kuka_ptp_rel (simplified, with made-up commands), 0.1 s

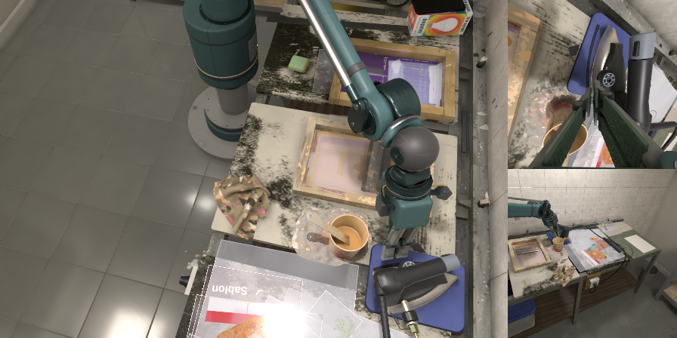R joints 50 45 109 -6 71 108, 732 -897 918, 13 -32 -94, 36 -87 35, 4. Torso joints 17. Camera 539 -1234 1841, -17 45 -88, 97 25 -6

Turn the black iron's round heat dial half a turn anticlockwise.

PTP_REL {A1 -0.12, A2 -1.21, A3 -0.69, A4 -0.05, A5 0.03, A6 0.12}
GRIP(6.9)
